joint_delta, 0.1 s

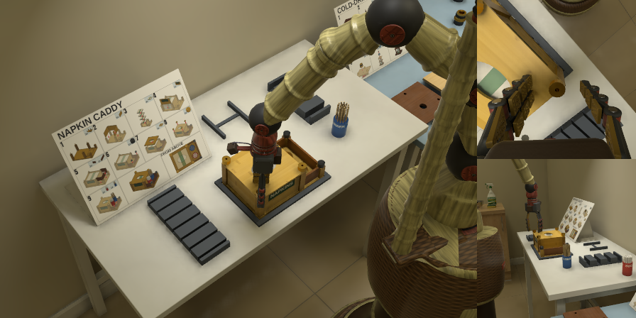R joints -53 11 39 99 0 30 168, 326 400 123, 0 1 -100, -91 41 0, 74. Torso joints 294. Base. Camera -621 863 1447, 61 -25 -75, -38 -92 0

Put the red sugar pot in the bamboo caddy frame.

R503491496505500508497500 B500500500
